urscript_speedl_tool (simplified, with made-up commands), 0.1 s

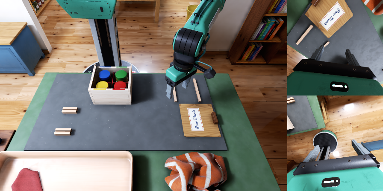R -600 263 654, 0 100 0, -100 0 2, 110. L 138 493 411, 2 100 -3, -79 0 -61, 74. Camera 624, 1 79 61, 100 -1 0

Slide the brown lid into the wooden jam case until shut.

right: speedl(in_tool([0.000, 0.000, 0.000, 0.00, 0.00, 0.00]), a=5)
right: rq_move(0)
left: speedl(in_tool([0.227, -0.096, 0.073, 0.10, 0.19, -1.24]), a=5)
left: rq_move(83)
